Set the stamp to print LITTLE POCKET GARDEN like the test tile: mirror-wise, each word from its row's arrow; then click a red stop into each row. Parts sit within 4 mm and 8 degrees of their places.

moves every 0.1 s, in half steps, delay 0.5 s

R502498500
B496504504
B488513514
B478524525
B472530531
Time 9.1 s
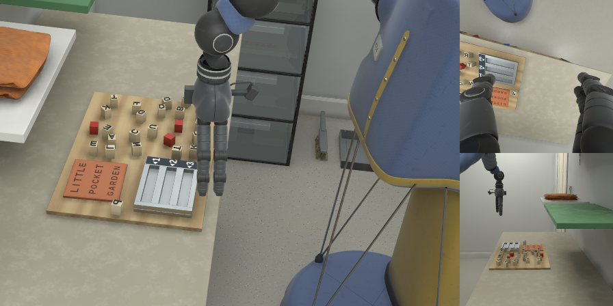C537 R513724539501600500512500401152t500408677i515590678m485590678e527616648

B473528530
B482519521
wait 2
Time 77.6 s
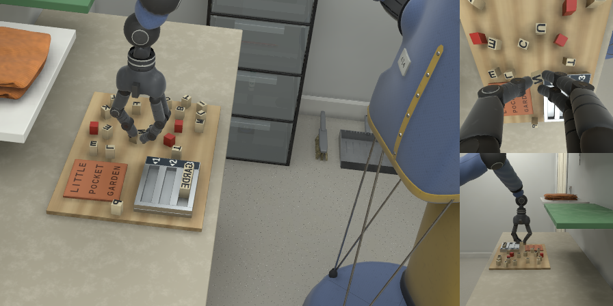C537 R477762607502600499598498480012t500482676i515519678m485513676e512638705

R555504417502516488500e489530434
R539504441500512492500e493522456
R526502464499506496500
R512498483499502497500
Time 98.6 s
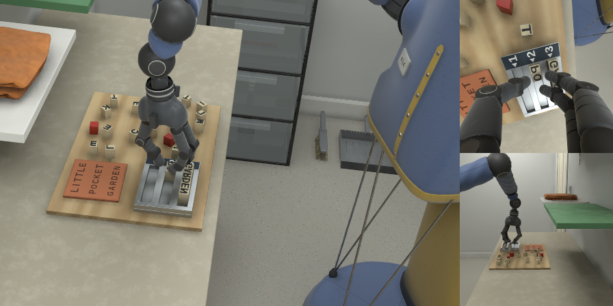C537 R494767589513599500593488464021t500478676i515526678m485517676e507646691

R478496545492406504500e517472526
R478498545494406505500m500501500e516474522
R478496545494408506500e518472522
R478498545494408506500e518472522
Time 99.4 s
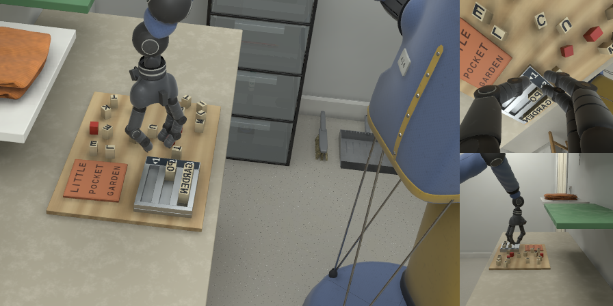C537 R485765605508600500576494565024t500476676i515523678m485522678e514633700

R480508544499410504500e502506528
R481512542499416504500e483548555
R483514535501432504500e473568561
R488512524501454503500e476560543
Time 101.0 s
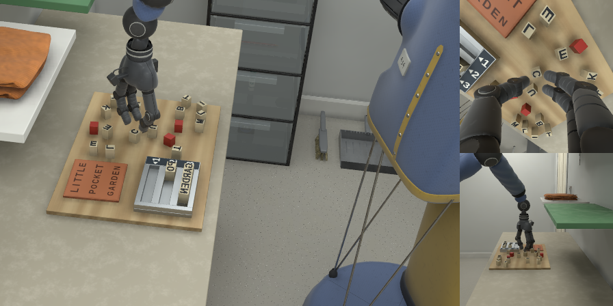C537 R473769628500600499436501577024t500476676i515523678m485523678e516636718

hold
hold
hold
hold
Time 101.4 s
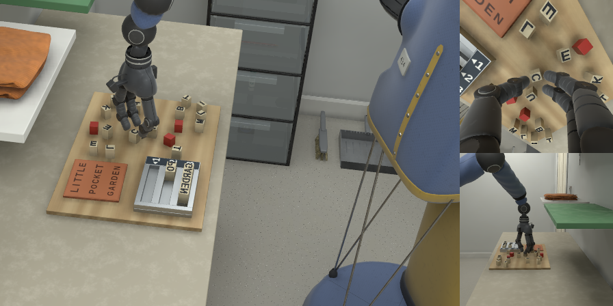C537 R473774628500600500436500576024t500476676i515523678m485523678e513642719

Rt500504500i500496500m500495500
hold
Rt500504500i500495500m500495500
Rt500501500i500499500m500499500
Rt500503499i500498499m500498499
Rt500506498i500496499m500496499
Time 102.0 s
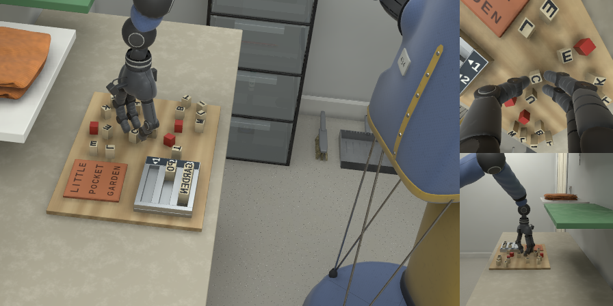C537 R473775628500600500436500576024t500476676i515523678m485523678e513643719

R503494499t500507497i500494498m500495498
R503480499t500506498
R503462499500502500500i500493498m500497499
R504444495500506500500i500492498
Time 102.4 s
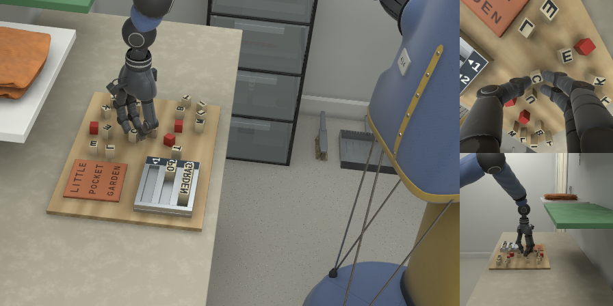C537 R473775628500600500436500576017t500479676i515520678m485518678e513643719

R507438490501514498500
R511454478501534498500
R514476467501554496500
R520492456502574494500e482518469
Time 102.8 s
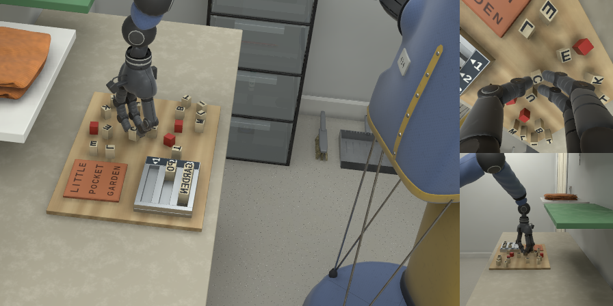C537 R473773628500600500436500577012t500482675i515520678m485513676e513642719

R524496449502588494500e480524464
R525498445504594495500e479530466
R527498446504596493500e477536466
R526496443504596493500e477534466
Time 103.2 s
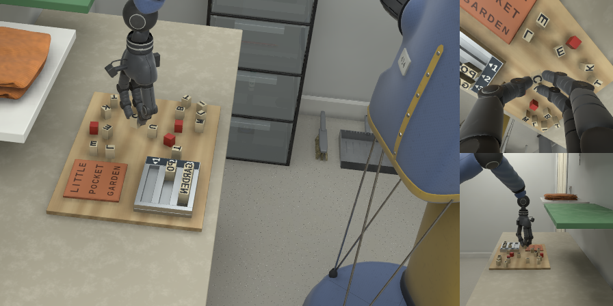C537 R474763625501600500450501587011t500482676i515519678m485512676e516638719

R526498443506596494500e478534464
R526498443507594492500e480536464
R527500446509594492500e482536465
R525498445511596493500e483534461
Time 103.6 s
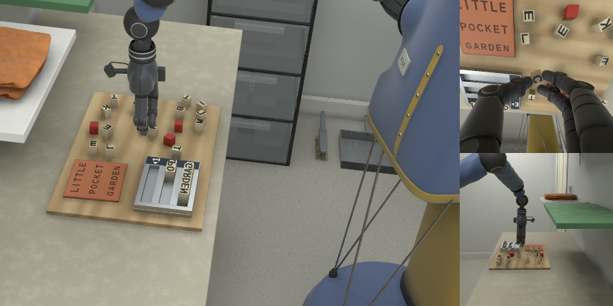C537 R479762614506600500512499599011t500482676i515519678m485512676e512642713

R526498443511596493500e483536461
R526498443511596493500e483538461
R527502448513592492500e486530458
R524504451513584493500e497496455
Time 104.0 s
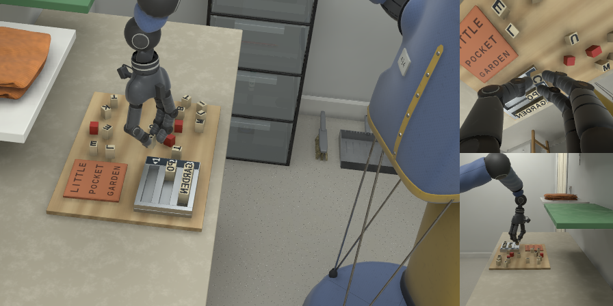C537 R484762603511599499573492568011t500482676i515519678m485512676e508649705

R520506456512572495500e510464455
R514502469508550496500e513460466
R510500482505530497500e510472480
R504498493501514498500e504488493
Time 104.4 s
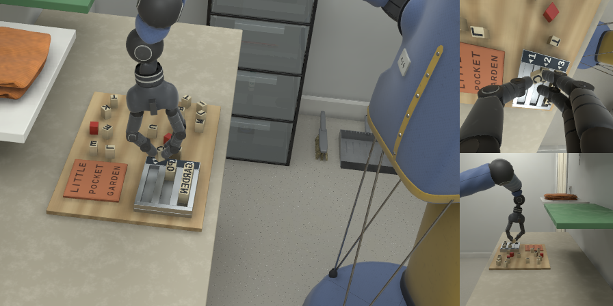C537 R489762591516599498599484504011t500482676i515519678m485512676e504655697

Ri500491497
R502498501500500500500
hold
R503500499500502500500
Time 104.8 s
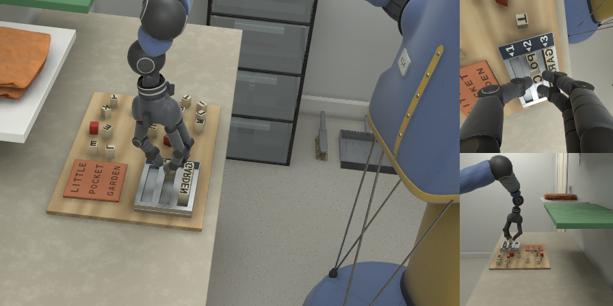C537 R493764583519598498589482459011t500482676i515519678m485512676e505650687

R501504503501508496500
R501510504504510493500
R501518503504508495500
R503522499
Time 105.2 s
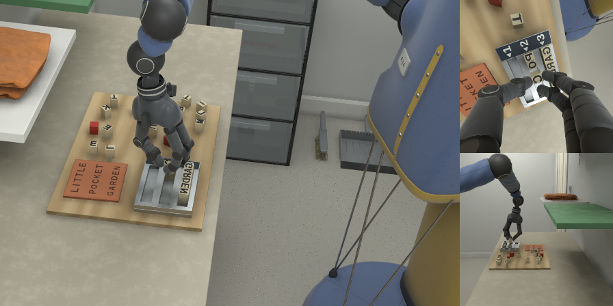C537 R493764583520598498588481456011t500482676i515519678m485512676e506648687

R503520499
R502514501
R498508499
R496504501499500502500
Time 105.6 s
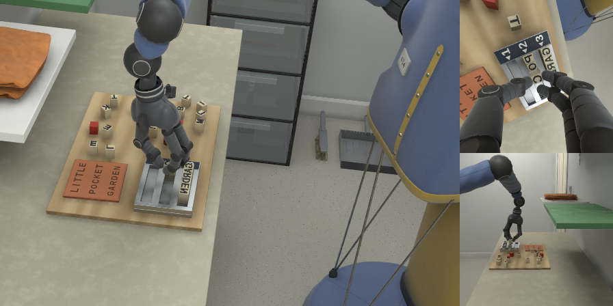C537 R493766584523597498585479451011t500482676i515519678m485512676e506650686

R500504500500500506500
R506504502501500511500
R510504501500500513500
R508502500500500513500
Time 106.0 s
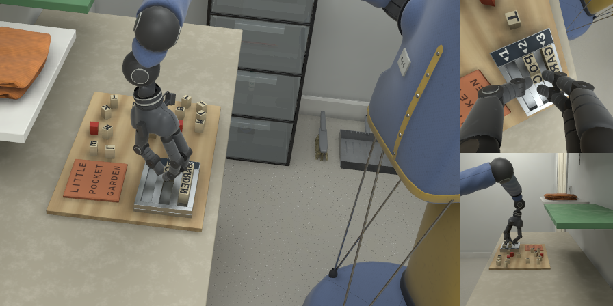C537 R493770584523597498584479450011t500482676i515519678m485512676e504653686

R506500500
hold
hold
R503498499t500503499i500494498
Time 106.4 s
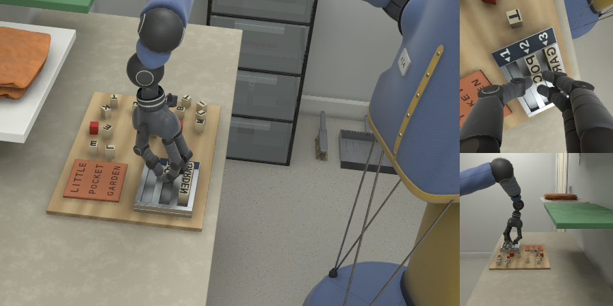C537 R493771584518598499585484450011t500482676i515519678m485512676e504653686

Rt500501500i500498499
Rt500499500i500501500m500501500
Rt500498500i500502500m500503500
Rt500496500i500503500m500504500
Ri500503500m500504500
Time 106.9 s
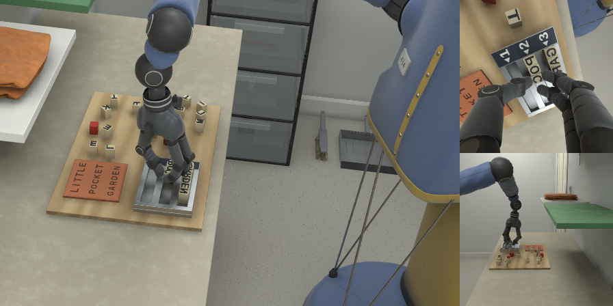C537 R493772584514599499586487450011t500482676i515519678m485512676e505652687

Ri500503500
Ri500504500
R503494499
R503482499i500504501
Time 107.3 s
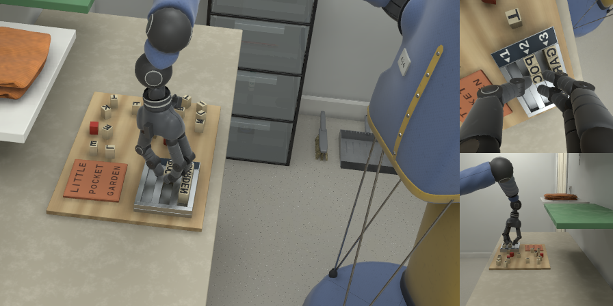C537 R493772584514599499586487450014t500480676i515521678m485513676e505652687

R502470501
R498462506502502501500i500501501m500502501e509476505
R493466517501506503500t500499500i500499500m500504501
R478478537503512505500i500498500m500505502
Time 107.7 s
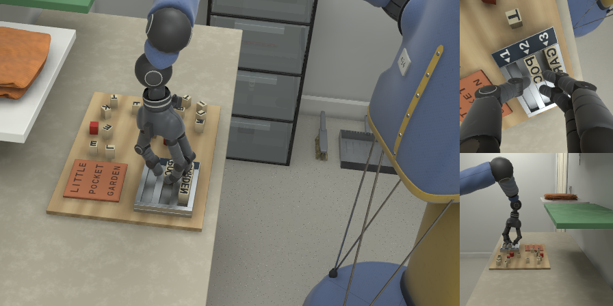C537 R493772584514599499586487450019t500477676i515522677m485517676e505652687

R463492560503520509500
R445498583505528512500m500503501e506498567
R436498598504534514500e517476568
R433496603503536516500e522470570
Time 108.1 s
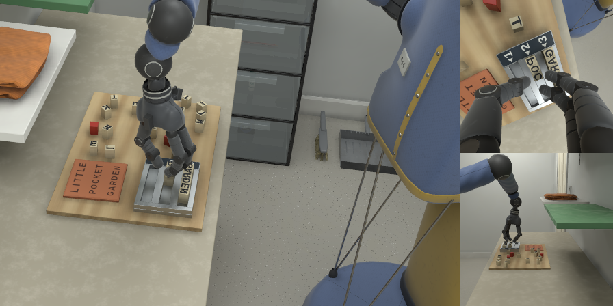C537 R492766585514599499585488449021t500477676i515525679m485517676e506649688

R433494603502536515500t500499501e521484575
R432496605502536515500e517502581
R431498606501536517500e516510578
R432504605501536517500e514516576
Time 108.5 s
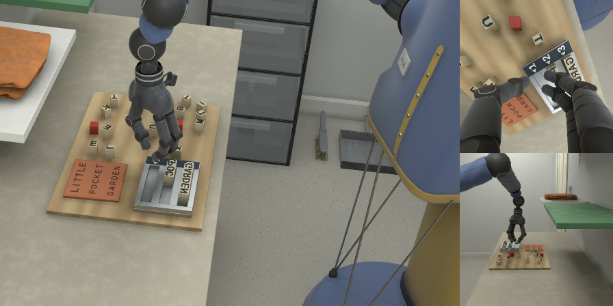C537 R483765600507600499576494435024t500477676i515523678m485522678e507647698

R433508601499534516500e515520574
R440514592498530514500e511524564
R450518579498526512500e508532557
R464516554499520510500e502538542
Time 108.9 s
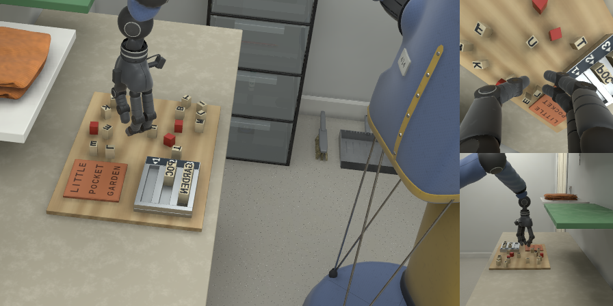C537 R468764622496600500557502418025t500476677i515523678m485523678e512643715

R480512531500512506500e498532527
hold
R500496500
R503496499
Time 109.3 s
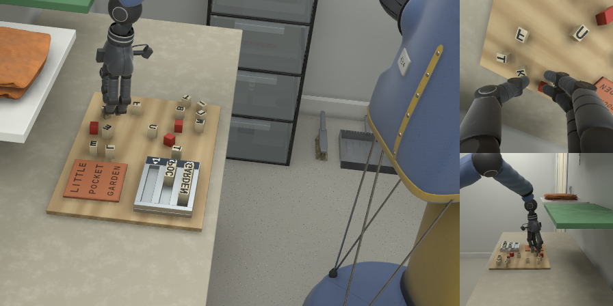C537 R454767643486599501535505406025t500475677i515523678m485523678e516646731

hold
R503500499499500502500
R505506497
R505512497499502502500
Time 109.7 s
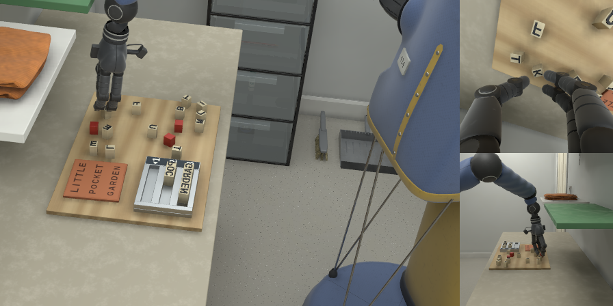C537 R449770649483599501528506404025t500475677i515523678m485523678e516651737

R505518497
R504520499
R503518499
R503512499
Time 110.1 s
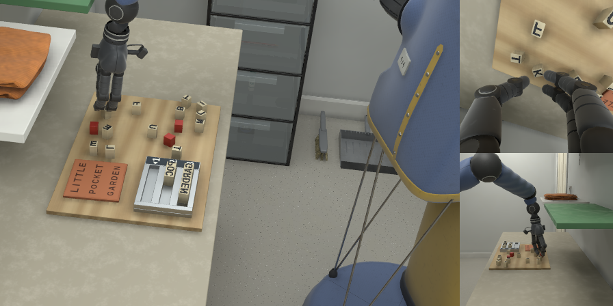C537 R449770649482598501527506404025t500475677i515523678m485523678e516651737

R503504499
hold
hold
hold
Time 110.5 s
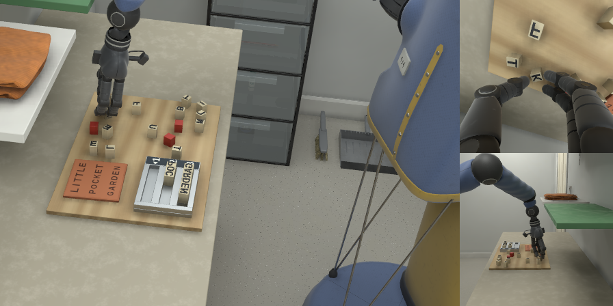C537 R450774649482598501527506404025t500475677i515523678m485523678e515654737

hold
R501496498
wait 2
Rt500502500i500498500m500499500
Rt500506500i500494500m500495500
hold
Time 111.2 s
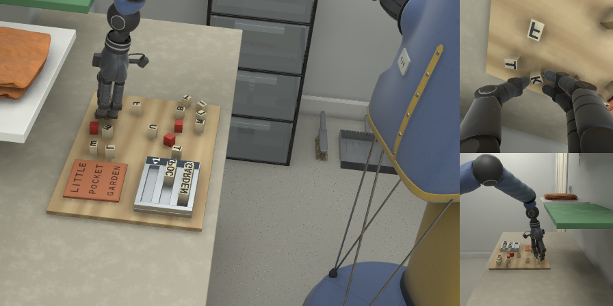C537 R450776649482598501527506404025t500475677i515523678m485523678e515655738

Ri500495500m500495500
Rt500503498i500497498m500499499
Rt500506498i500495498m500498499
Rt500508497i500494497m500497498
R503494499i500493498
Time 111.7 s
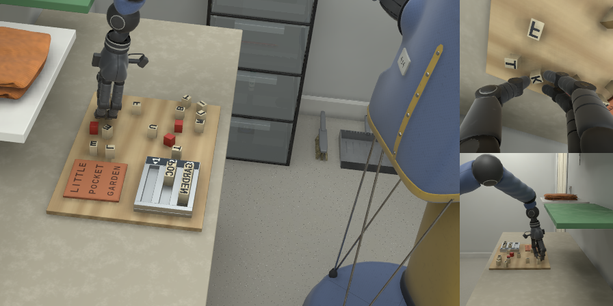C537 R450776649482598501527506404021t500478677i515521678m485521678e515655737

R503490497500498500500i500491497m500497499
R509486492500492500500
R517486486500486500500
R527490479500476500500m500499500
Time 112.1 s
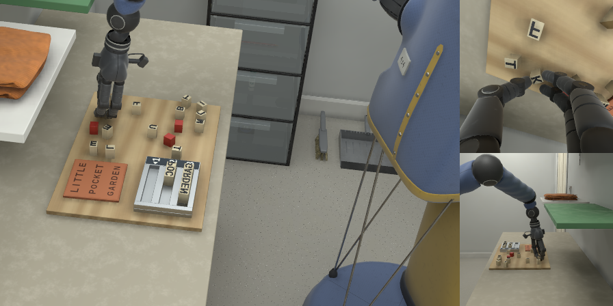C537 R450776649482598501527506404015t500481676i515519678m485517677e515655737

R537496470500466500500e503494499
R542502467500464500500
R539506468500466500500
R530506476500472500500
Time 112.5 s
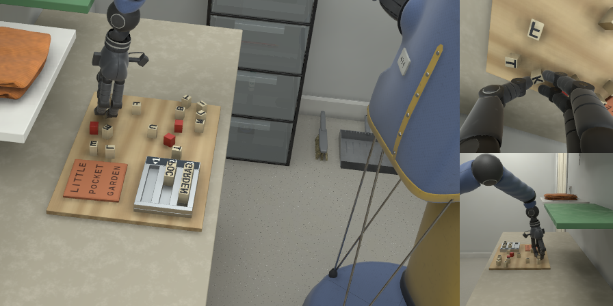C537 R450775649482598501529506404012t500483676i515520679m485514676e515654738

R522504484500480500500
R511500491500490500500
R506498495
hold
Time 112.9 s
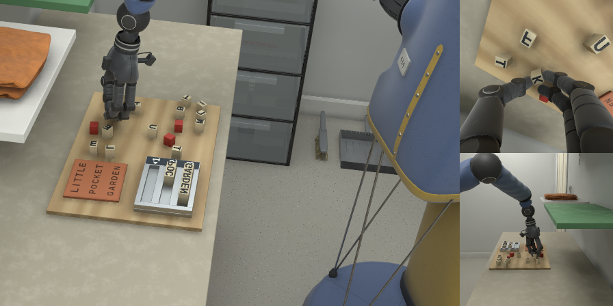C537 R457774643482598497549506413011t500483676i515520678m485513676e516652738

hold
hold
Rt500502499i500495499
Rt500499500i500501500
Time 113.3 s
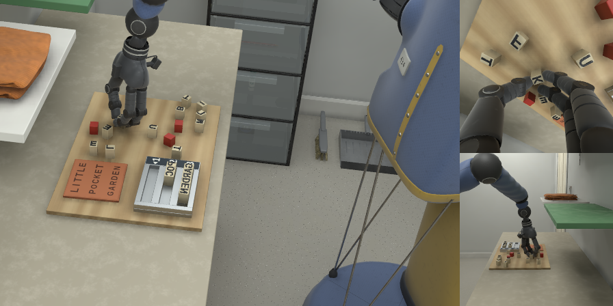C537 R461775639482598494561506421011t500483676i515520678m485513676e516653738

Rt500498500i500502500m500502500
Rt500497500i500503500m500503500
Rt500497500i500503500m500504500
Rt500497500m500504500
Rt500497500i500500499m500505501
hold
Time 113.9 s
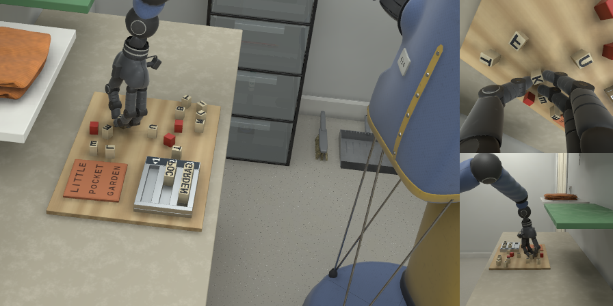C537 R461776639483598494561506421012t500482676i515521679m485513676e516653738

R503488499m500504501
R503474499m500503501
R503462499m500502501
R503460499501500498500e507480498
